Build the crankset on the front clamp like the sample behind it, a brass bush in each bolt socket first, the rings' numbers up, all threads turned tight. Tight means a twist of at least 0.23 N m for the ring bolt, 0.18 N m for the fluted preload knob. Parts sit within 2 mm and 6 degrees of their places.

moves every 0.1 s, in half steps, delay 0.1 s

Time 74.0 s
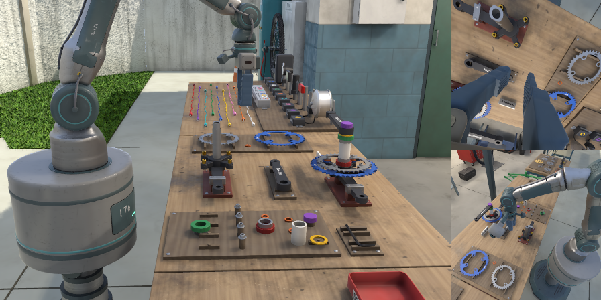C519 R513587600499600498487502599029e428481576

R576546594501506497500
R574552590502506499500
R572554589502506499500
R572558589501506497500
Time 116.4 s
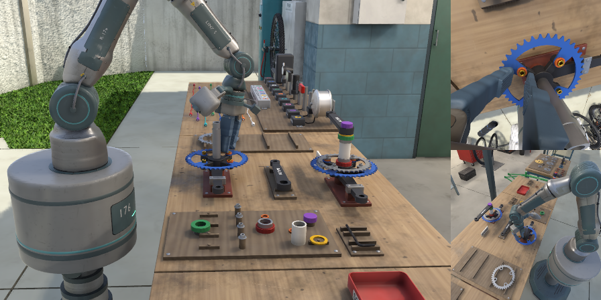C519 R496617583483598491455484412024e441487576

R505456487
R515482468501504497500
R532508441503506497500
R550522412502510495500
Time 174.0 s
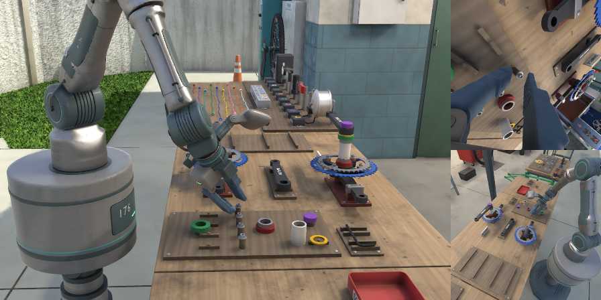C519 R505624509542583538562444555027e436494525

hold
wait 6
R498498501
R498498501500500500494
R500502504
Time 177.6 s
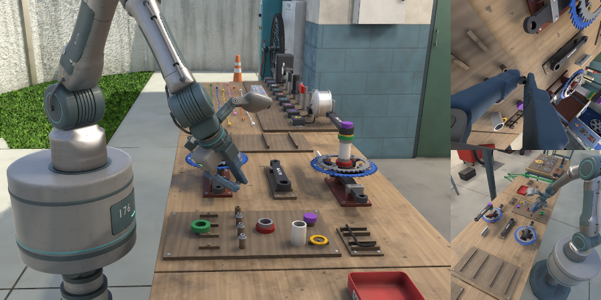C519 R506615512541583538561444556013e432489531

R495490628503488497500
R495490628503488497500
R496492625504488498500
R498492620504490498500
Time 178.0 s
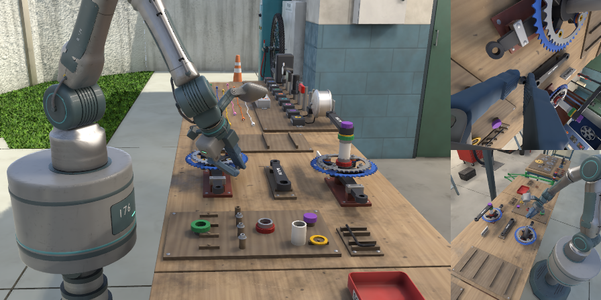C519 R506613538539582542556442560013e431485542

R497492603504490498500
R497492581503492497500
R497494555
R498496536504496498500
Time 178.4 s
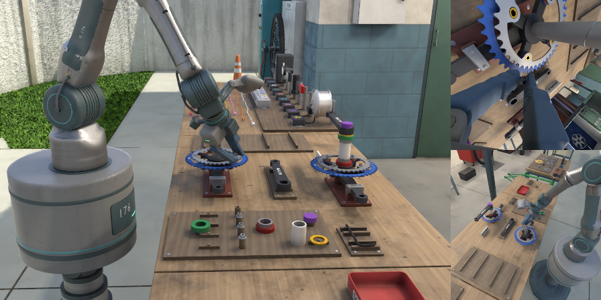C519 R506613558537581546551441562013e430483551

R496498517
R498498505
hold
hold
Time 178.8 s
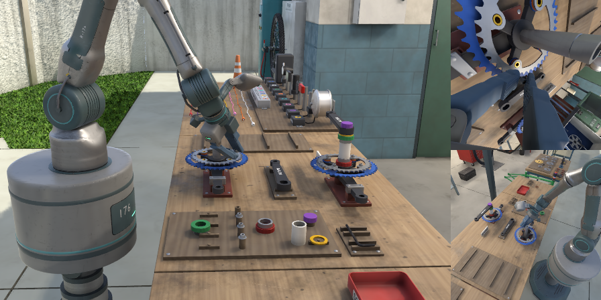C519 R506612565537580548549440562013e430482553

hold
hold
R499498498
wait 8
R496498502
R494498502
R492498506
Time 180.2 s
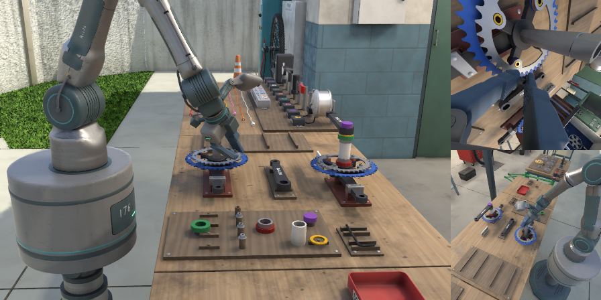C519 R506612564537580548549440562013e430482553

R490498506
R490500506
R490500506
R490498508
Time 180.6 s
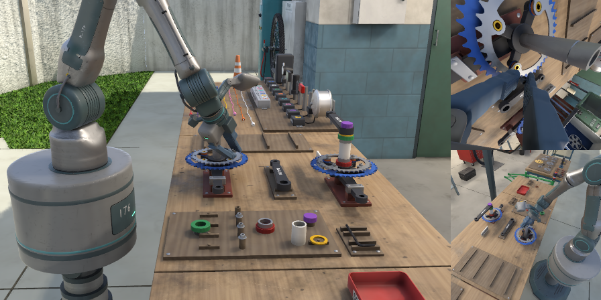C519 R504612565537580548549440562013e430482553

R490498508
R490500506
R492502506
R493502505
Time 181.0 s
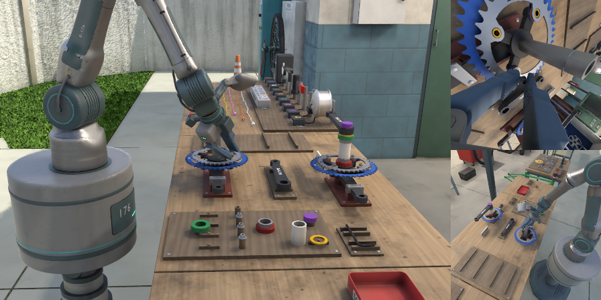C519 R502613567537580548549440563013e429482554

R494502502
R496502502
R498502501
R498502501
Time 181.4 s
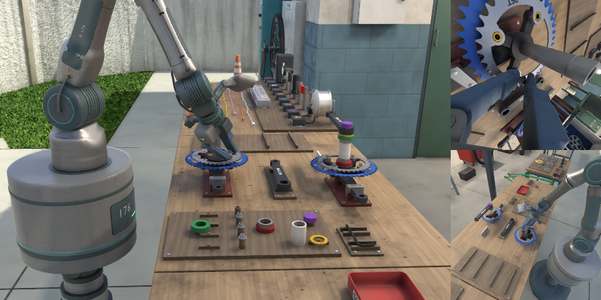C519 R502614567537580548549440562013e429482554

R498504501
R498506501
R498506501
R498504501
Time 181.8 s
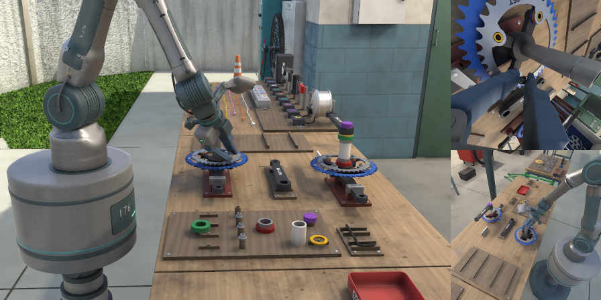C519 R502615568537580548549440562013e430482553

hold
hold
R498498501500502500511
hold
hold
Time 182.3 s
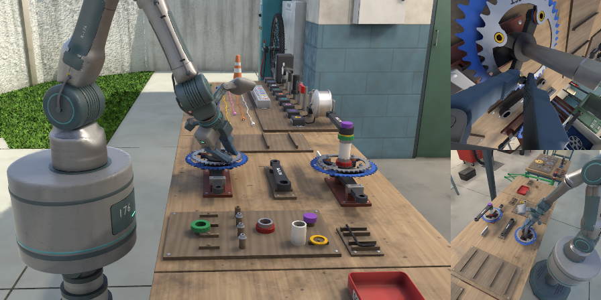C519 R502616568537580548549440563013e431483553

R497500499
R497504499498498501500
R495504504485498511500
R492504508471500523500
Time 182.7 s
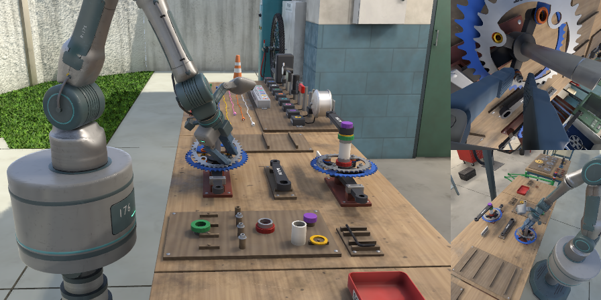C519 R502615568537580547550440563023e431482553

R491504510462500529500
R493502509460500530500
R495502509460500530500
R493500505460500530500
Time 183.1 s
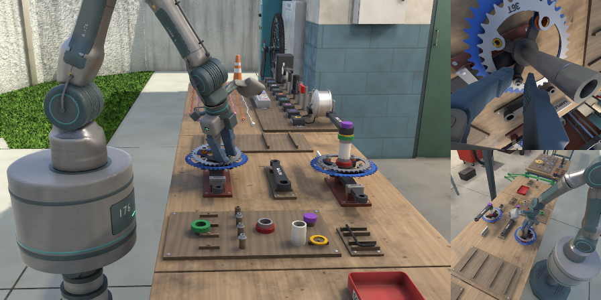C519 R500616569522593530557463573024e429481561

R493500503460502530500
R489500494472502520500
R489500483
R507498469498500501500
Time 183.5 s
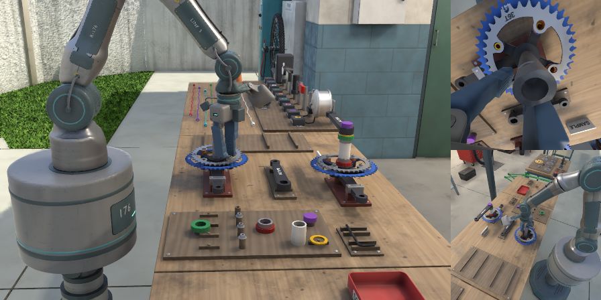C519 R499617570500600501562500579024e434483567

R537498459
R543500469
R528500495
R490496524
